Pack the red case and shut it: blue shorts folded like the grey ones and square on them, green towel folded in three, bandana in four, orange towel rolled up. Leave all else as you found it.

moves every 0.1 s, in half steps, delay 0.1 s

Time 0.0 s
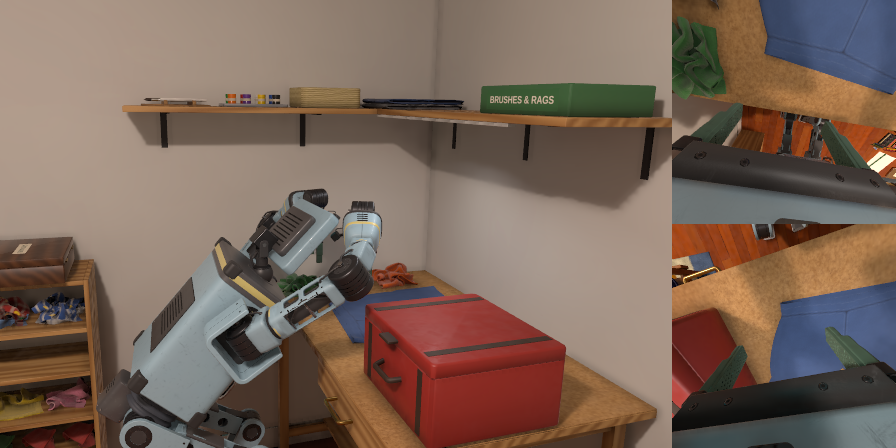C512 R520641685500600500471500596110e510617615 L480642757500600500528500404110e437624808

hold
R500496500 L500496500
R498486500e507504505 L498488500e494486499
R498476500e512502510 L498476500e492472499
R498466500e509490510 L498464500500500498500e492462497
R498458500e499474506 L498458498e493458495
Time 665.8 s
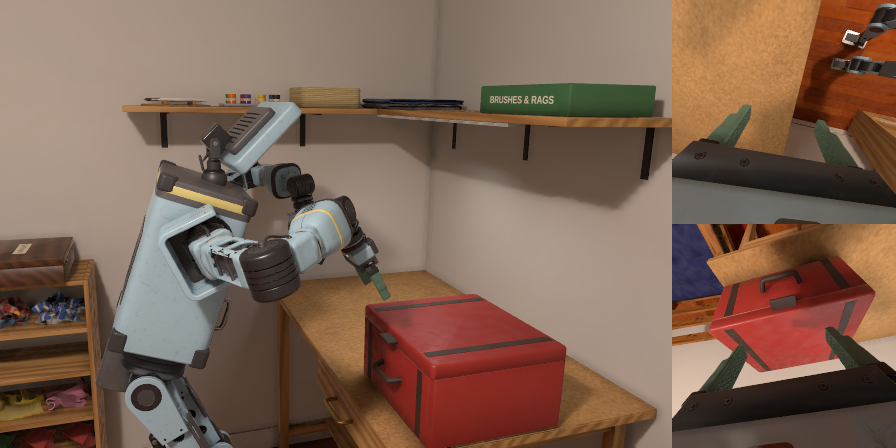C512 R524613580545588516467500594110e470578501 L477623715514599504405514472088e418567770

hold
hold
R500500500
hold
hold
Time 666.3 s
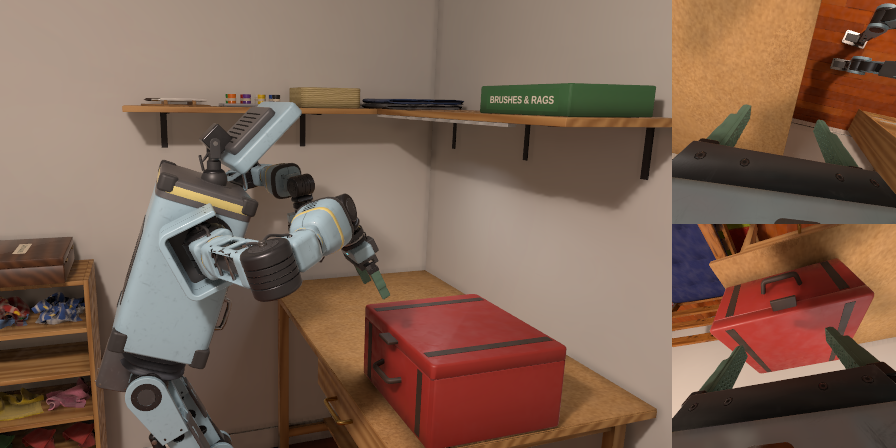C512 R524613580544588515467500594110e470578502 L477623715514599504405514472088e418567770

hold
hold
hold
hold
hold
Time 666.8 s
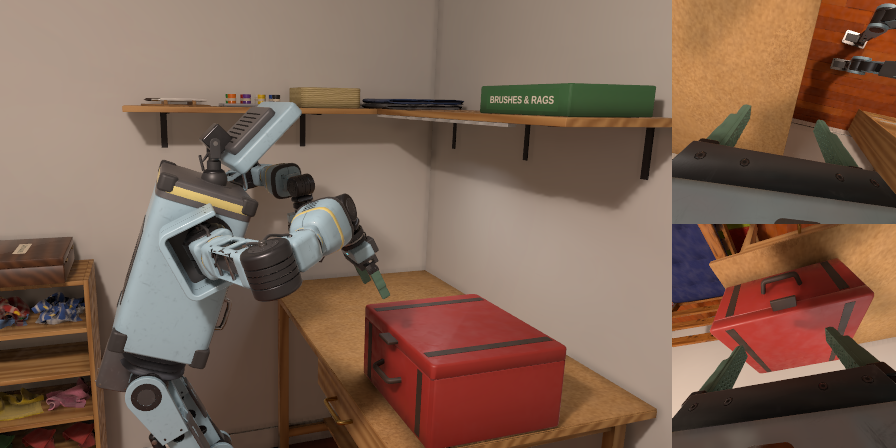C512 R524613580544588515467500594110e470578502 L477623715514599504405514472088e418567770

done
